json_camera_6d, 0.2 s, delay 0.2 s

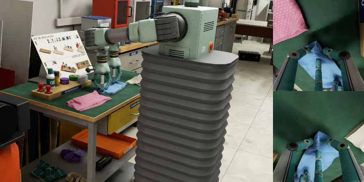R -143 -62 1995, -3 96 28, 93 13 -34, 29, tips 0 -24 147, 19 11 147, -18 10 147. L -194 -16 1843, -2 96 28, -93 -12 34, 31, tips 0 23 147, 21 -11 148, -20 -12 147. Base. Camera 1382, 6 -95 -31
{"right": {"position": [-0.143, -0.062, 1.995], "rotation": [0.362, -0.255, 0.897, 0.932, 0.126, -0.340], "gripper": 0.029, "thumb": [0.000, -0.024, 0.147], "index": [0.019, 0.011, 0.147], "middle": [-0.018, 0.010, 0.147]}, "left": {"position": [-0.194, -0.016, 1.843], "rotation": [-0.365, 0.254, -0.896, -0.931, -0.122, 0.344], "gripper": 0.031, "thumb": [0.000, 0.023, 0.147], "index": [0.021, -0.011, 0.148], "middle": [-0.020, -0.012, 0.147]}, "base": [0.000, 0.000, 0.000]}

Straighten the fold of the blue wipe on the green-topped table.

{"right": {"position": [-0.141, -0.060, 1.996], "rotation": [0.362, -0.255, 0.897, 0.932, 0.119, -0.342], "gripper": 0.004, "thumb": [0.000, -0.015, 0.146], "index": [0.011, 0.007, 0.147], "middle": [-0.012, 0.007, 0.146]}, "left": {"position": [-0.194, -0.015, 1.845], "rotation": [-0.364, 0.254, -0.896, -0.931, -0.121, 0.344], "gripper": 0.013, "thumb": [0.000, 0.014, 0.146], "index": [0.012, -0.007, 0.147], "middle": [-0.013, -0.007, 0.147]}, "base": [0.000, 0.000, 0.000]}
